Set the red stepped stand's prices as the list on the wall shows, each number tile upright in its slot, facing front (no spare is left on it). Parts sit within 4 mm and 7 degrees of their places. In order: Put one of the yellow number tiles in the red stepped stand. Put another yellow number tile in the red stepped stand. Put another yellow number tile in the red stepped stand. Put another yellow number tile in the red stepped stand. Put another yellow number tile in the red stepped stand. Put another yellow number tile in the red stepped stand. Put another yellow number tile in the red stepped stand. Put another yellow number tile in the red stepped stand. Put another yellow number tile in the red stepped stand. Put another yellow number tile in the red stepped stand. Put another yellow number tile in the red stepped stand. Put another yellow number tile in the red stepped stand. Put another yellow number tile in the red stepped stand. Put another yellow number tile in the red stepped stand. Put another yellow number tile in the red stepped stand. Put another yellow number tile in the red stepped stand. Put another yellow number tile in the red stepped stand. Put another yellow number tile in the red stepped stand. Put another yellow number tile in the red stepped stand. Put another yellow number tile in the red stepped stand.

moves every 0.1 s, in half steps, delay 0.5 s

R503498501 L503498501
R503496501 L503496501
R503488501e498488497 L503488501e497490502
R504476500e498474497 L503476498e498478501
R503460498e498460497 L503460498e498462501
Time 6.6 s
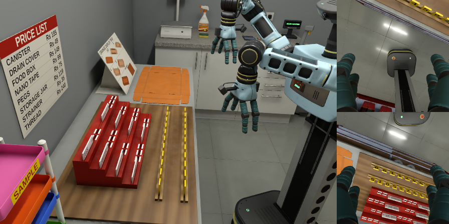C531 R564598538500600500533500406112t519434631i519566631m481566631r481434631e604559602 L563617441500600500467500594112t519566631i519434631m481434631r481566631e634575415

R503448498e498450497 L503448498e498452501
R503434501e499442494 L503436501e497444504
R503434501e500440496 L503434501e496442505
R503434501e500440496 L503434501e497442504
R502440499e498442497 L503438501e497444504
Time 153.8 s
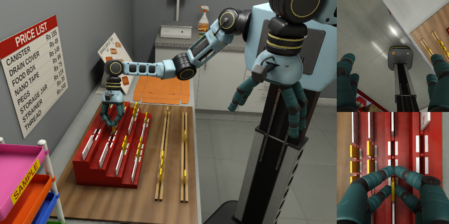C531 R448654482498592461400500505000t519496631i519509631m481509631r481492631e522609529 L552570368500600500427500568112t519566631i519434631m481434631r481566631e628527379

hold
R503500501t500500499i500498499m500495498r500505498
R503502501t500495500i500502500m500500499r500500499
R503500501t500489500i500507500m500505499r500494499
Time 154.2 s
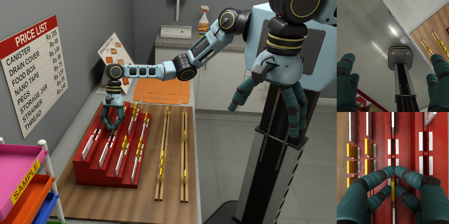C531 R449657482498592461400500505000t519496631i519509631m481509631r481492631e522609529 L552570368500600500427500568112t519566631i519434631m481434631r481566631e628527379

R503494501t500488501i500509501m500507500r500492500
R503474501m500507500r500492500
R503446501t500496500i500504500m500504500r500496500
R508412498t500499500i500501500
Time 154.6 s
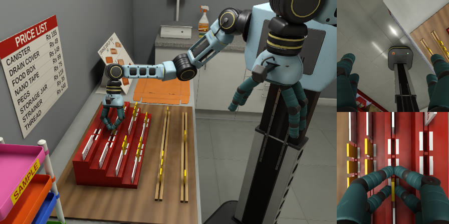C531 R449657482498592461400500505000t519495630i519509631m481509631r481492631e522609529 L552570368500600500427500568112t519566631i519434631m481434631r481566631e628527379

R517392490
R546408472t500501500i500499500
R576440451
R601482435
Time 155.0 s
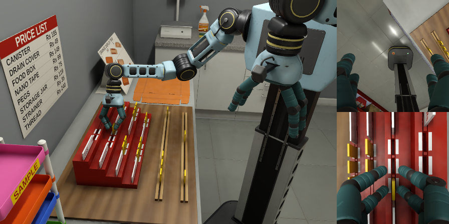C531 R449656482498592461400500505017t519483631i519516631m481515631r481484631e522609529 L552570368500600500427500568112t519566631i519434631m481434631r481566631e628527379

R613512428
R619530425
R619538425
R618540423
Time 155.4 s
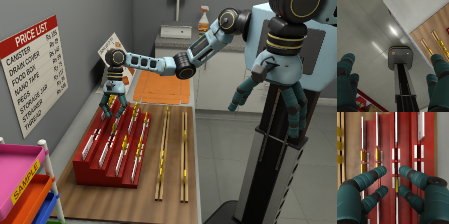C531 R452641479498592461400500506017t519483631i519517631m481516631r481484631e521608530 L552570368500600500427500568112t519566631i519434631m481434631r481566631e628527379

R618540423
R618538423
R618538423
R617538426
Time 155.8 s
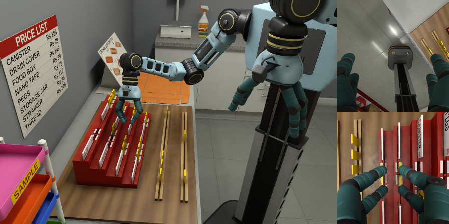C531 R472643466497592461400500506016t519484631i519516631m481516631r481484631e533616530 L552570368500600500427500568112t519566631i519434631m481434631r481566631e628527379

R617540426500500500500
R617538426
R614540425
R609546428
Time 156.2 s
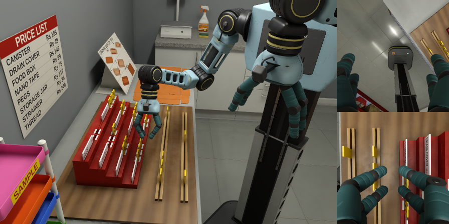C531 R488649455498592461400500506016t519484631i519516631m481516631r481484631e541620528 L552570368500600500427500568112t519566631i519434631m481434631r481566631e627527379

R599556439
R570560457
R540558478
R517542493
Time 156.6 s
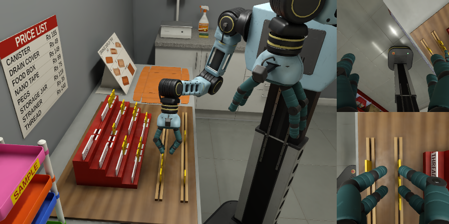C531 R507656442498592462400500506016t519484631i519516631m481516631r481484631e550623525 L553570368500600500427500568112t519566631i519434631m481434631r481566631e627527379

hold
hold
hold
hold
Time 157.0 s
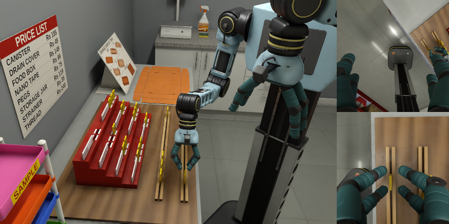C531 R521665433498592462400500506016t519484631i519516631m481516631r481484631e558625521 L553570367500600500427500568112t519566631i519434631m481434631r481566631e627527379

hold
hold
R499500503
R497500504
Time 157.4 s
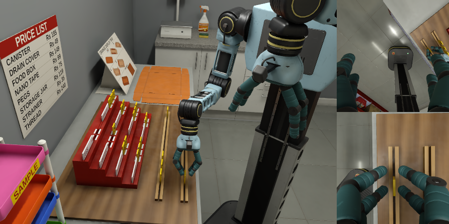C531 R522669432498592461400500505016t519484631i519516631m481516631r481484631e560625521 L552570368500600500427500568112t519566631i519434631m481434631r481566631e627527379

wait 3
R501518502t500505500i500495500m500496500r500504500
R501534502
R501534502t500505500i500495500m500496500r500504500
R501522502t500505500i500495500m500496500r500504500
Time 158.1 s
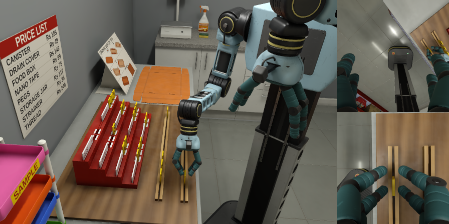C531 R522669432498592461400500505016t519484631i519516631m481516631r481484631e560625521 L553570368500600500427500568112t519566631i519434631m481434631r481566631e628527379

Rt500505500i500495500m500496500r500504500
Rt500505500i500495500m500496500r500504500
Rt500505500i500495500m500496500r500504500
Ri500496500m500498500r500502500
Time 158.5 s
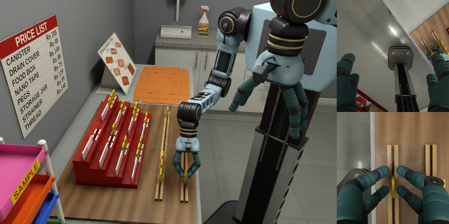C531 R522673432498592461400500505009t519488631i519513631m481513631r481487631e560625521 L553570368500600500427500568112t519566631i519434631m481434631r481566631e628527379

Rt500507496i500488494m500488495r500511495
Rt500502498i500495497m500496498r500504498
R500498500m500496498r500504498
R501494502
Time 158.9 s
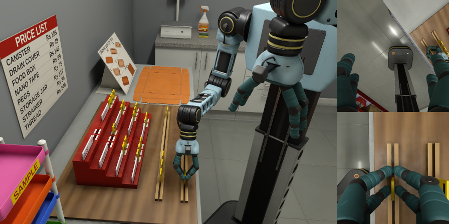C531 R522674432498592461400500505000t519493631i519508631m481510631r481490631e560625521 L553570368500600500427500568112t519566631i519434631m481434631r481566631e628527379

R501474502
R496454505
R472436516
R442430532
R416438547
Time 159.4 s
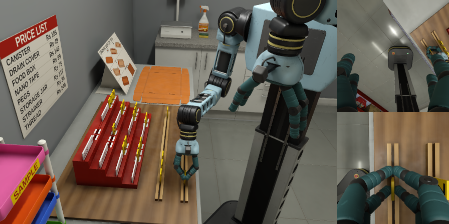C531 R522674432498592461400500505000t519494631i519506631m481509631r481491631e560625521 L553570368500600500427500568112t519566631i519434631m481434631r481566631e627527379

R397450557t500502499i500497498
R387460560
R384466562
R384466562
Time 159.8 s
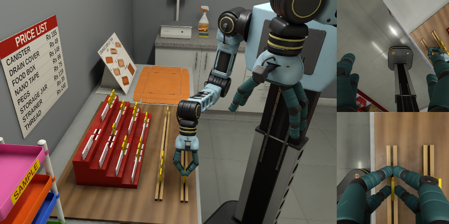C531 R519667433498592461400500506000t519494631i519507631m481509631r481491631e558625521 L553570368500600500427500568112t519566631i519434631m481434631r481566631e628527379

R385466561
R384466562
R384466562
R384468562
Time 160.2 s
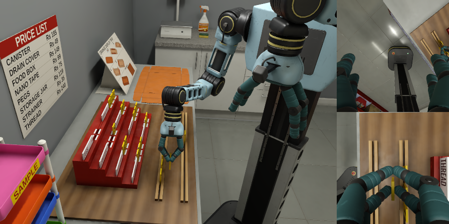C531 R503659442498592461400500505000t519494630i519507630m481509631r481491631e549623523 L552570368500600500427500568112t519566631i519434631m481434631r481566631e628527379

R385468561
R386466563
R386468563
R390478561
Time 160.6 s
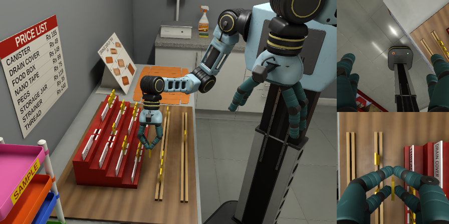C531 R486655451498592461400500505000t519494630i519507630m481509631r481491631e541620524 L552570368500600500427500568112t519566631i519434631m481434631r481566631e628527379

R399494556
R428516540
R462534521
R487532510
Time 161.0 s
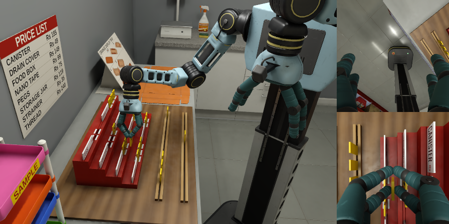C531 R467650461498592461400501505000t519494630i519507630m481509631r481491631e530615525 L552570368500600500427500568112t519566631i519434631m481434631r481566631e628527378

hold
hold
R504500500
hold
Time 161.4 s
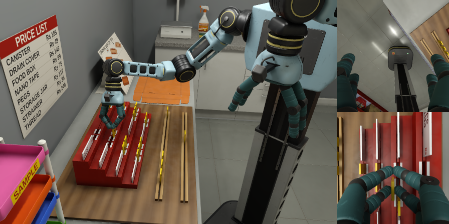C531 R449648470499592461400501505000t519494630i519507630m481509631r481491631e520608524 L552570368500600500427500568112t519566631i519434631m481434631r481566631e628527378

hold
hold
hold
R506498499
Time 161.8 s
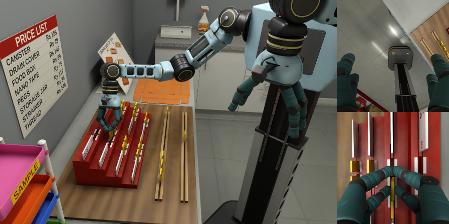C531 R447652471498592461400500505000t519494630i519507630m481509631r481491631e519607523 L552570368500600500427500568112t519566631i519434631m481434631r481566631e628527378

hold
hold
hold
hold
hold
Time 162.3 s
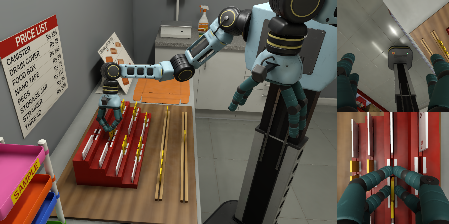C531 R447652471498592461400500506000t519494630i519507630m481509631r481491631e519608523 L552570368500600500427500568112t519566631i519434631m481434631r481566631e628527379

R504498503
R504500503
R504502503
R503512501
R503520501
R504524500
R504520500
R503514501
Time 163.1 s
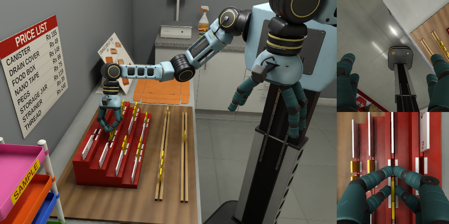C531 R448653471498592461400500506000t519494630i519507630m481509631r481491631e519608523 L552570368500600500427500568112t519566631i519434631m481434631r481566631e628527379

hold
hold
hold
R503500501t500501499
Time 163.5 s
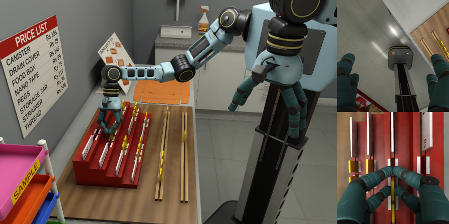C531 R448655471498592461400500506000t519494630i519507630m481509631r481491631e520608523 L552570368500600500427500568112t519566631i519434631m481434631r481566631e628527379

hold
Rt500500499i500498499m500497499r500503499
R503502501t500496500i500503500m500501499r500499499
Rt500492501i500508501m500506500r500494500
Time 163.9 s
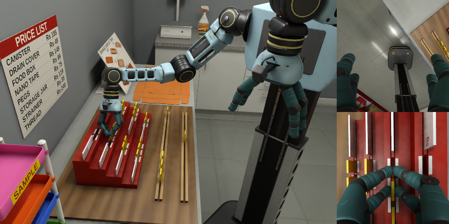C531 R448657471498592461400500506000t519494630i519507630m481509631r481491631e520608523 L552570368500600500427500568112t519566631i519434631m481434631r481566631e628527379

R503500501t500491501i500510501m500507500r500493500
R503484501i500507501m500507501
R504462500m500504500
R505432502t500499500
R509404500
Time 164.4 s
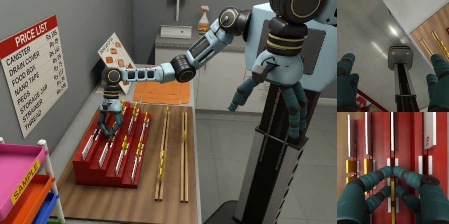C531 R448657471498592461400500506000t519492630i519508630m481509630r481490630e520608523 L552570368500600500427500568112t519566631i519434631m481434631r481566631e628527379

R528402496
R561424487
R592464481
R612502475
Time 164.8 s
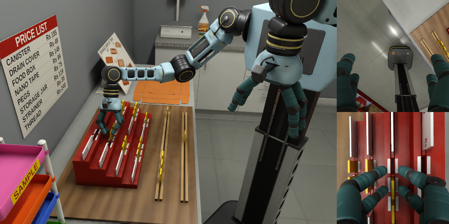C531 R448654471498592461400500506016t519484631i519516631m481516631r481484631e520608523 L552570368500600500427500568112t519566631i519434631m481434631r481566631e628527379

R621530474
R622544473
R623548475
R622550473
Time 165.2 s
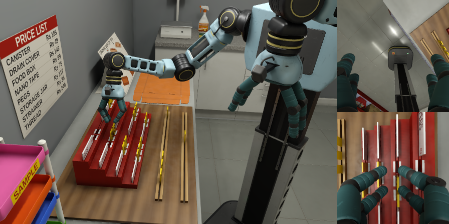C531 R453641470497592462400499506016t519484631i519516631m481517631r481484631e520608525 L552570368500600500427500568112t519566631i519434631m481434631r481566631e628527379

R622550473
R621552474
R609562478
R591576482
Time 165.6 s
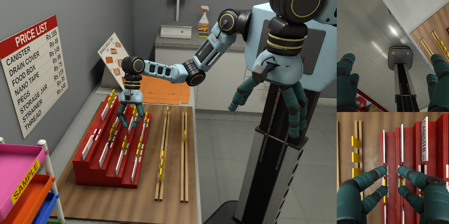C531 R471645466497592462400499506016t519484631i519516631m481517631r481484631e531615529 L552570368500600500427500568112t519566631i519434631m481434631r481566631e628527379

R564582487
R536578494
R517558497
R507534501
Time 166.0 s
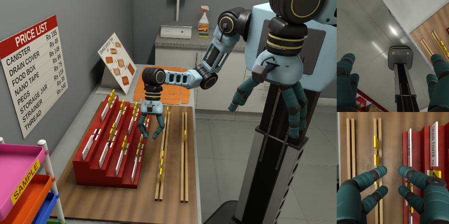C531 R491654461497592462400499506016t519484631i519516631m481517631r481484631e546621533 L552570368500600500427500568112t519566631i519434631m481434631r481566631e627527379

R504514503
R502504503498500501500
hold
R501498502
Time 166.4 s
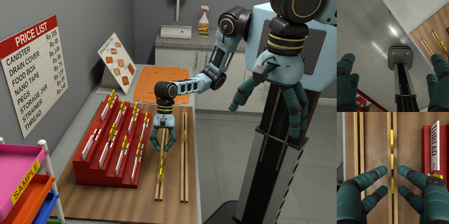C531 R501667459498592461400500505016t519484631i519516631m481517631r481484631e556622535 L553570368500600500427500568112t519566631i519434631m481434631r481566631e627527379

R500500500t500505500i500495500m500496500r500504500
R500516500
R500532500i500494499
R501532502t500505500i500494499m500496500r500504500
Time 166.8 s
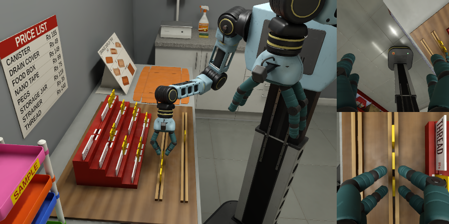C531 R501669459498592461400500505016t519484631i519516631m481517631r481484631e557622535 L552570368500600500427500568112t519566631i519434631m481434631r481566631e627527379

Rt500505500i500495500m500496500r500504500
R503508501t500505500i500496500r500504500
R503502501t500505500i500496500m500496500r500504500
Rm500496500r500504500
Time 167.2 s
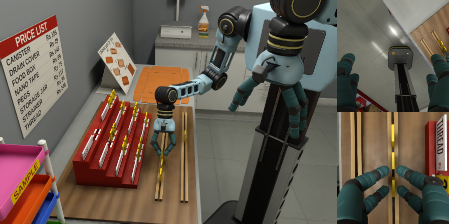C531 R501671459498592461400500505008t519488631i519512631m481514631r481487631e557622535 L552570368500600500427500568112t519566631i519434631m481434631r481566631e627527379

Rt500503498i500495497m500496498r500504498
Ri500495497
Rt500502498
Ri500496498
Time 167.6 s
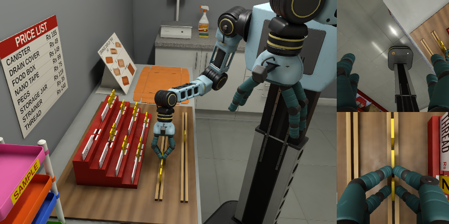C531 R501674459498592461400500505000t519493631i519507631m481510631r481491631e557622534 L553570368500600500427500568112t519566631i519434631m481434631r481566631e627527379

R501494502
R501476502
R497456502
R476434502
R448422501
R419426502
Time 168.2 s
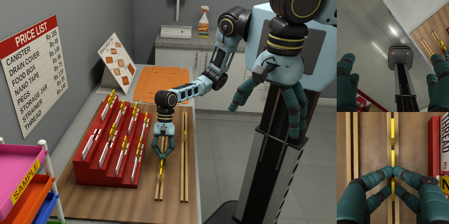C531 R501674459498592461400500505000t519494630i519506630m481509630r481491630e557623534 L552570368500600500427500568112t519566631i519434631m481434631r481566631e627527379

R400434501
R387444503
R384446505500500500500
R384448505
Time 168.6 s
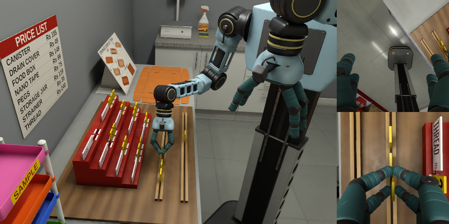C531 R499667459498592461400500506000t519494630i519506630m481509630r481491630e556622535 L553570368500600500427500568112t519566631i519434631m481434631r481566631e627527379

R386448504t500502499
R386448504
R386452504
R390472504
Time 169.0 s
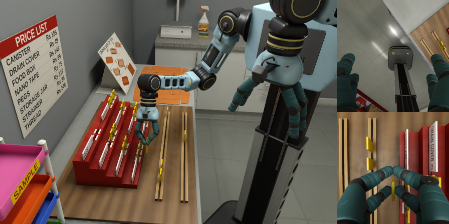C531 R482657459498592461400500505000t519494630i519506630m481509630r481491630e543620530 L552570368500600500427500568112t519566631i519434631m481434631r481566631e627527379

R403496503
R435522502i500497499
R467538502
R489532501
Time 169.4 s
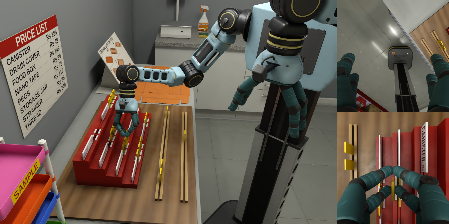C531 R463649460499592461400501505000t519493630i519506630m481509630r481491630e529615524 L552570368500600500427500568112t519566631i519434631m481434631r481566631e628527378

R501520502
hold
R504502500
hold
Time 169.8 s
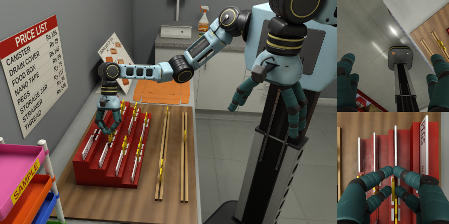C531 R448649460499592461400501505000t519493630i519506630m481509630r481491630e517606517 L552570368500600500427500568112t519566631i519434631m481434631r481566631e628527378

hold
hold
hold
R505500502
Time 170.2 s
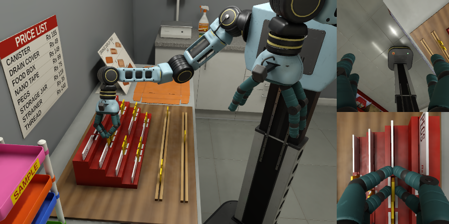C531 R447652461498592461400500505000t519493630i519507631m481509630r481491630e517606516 L552570368500600500427500568112t519566631i519434631m481434631r481566631e628527378

R505504502
R505512502
R503520501
R503524501
R503522501
hold
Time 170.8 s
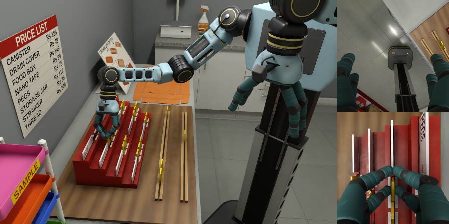C531 R447653461498592461400500506000t519493630i519507631m481509630r481491630e517606516 L552570368500600500427500568112t519566631i519434631m481434631r481566631e628527378

R504506500
Rm500497499
hold
R503500501
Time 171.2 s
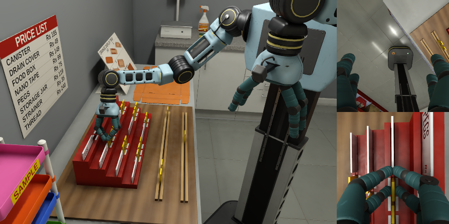C531 R447656461498592461400500506000t519493630i519507631m481509630r481491630e518607516 L552570368500600500427500568112t519566631i519434631m481434631r481566631e628527378

hold
Rt500501499i500498498m500498499r500502499
R503502501t500496500i500503500m500501500r500498500
Rt500491501i500508501m500505501r500494501
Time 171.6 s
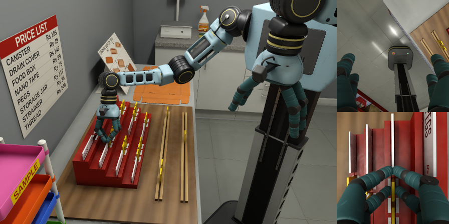C531 R447657461498592461400500505000t519493630i519507631m481509630r481491630e518607516 L552570368500600500427500568112t519566631i519434631m481434631r481566631e628527378

R503500501t500491501i500510501m500506501r500493501
R503482501i500507501m500506501r500494501
R503458501i500504500
R505424504m500502500
R509394511
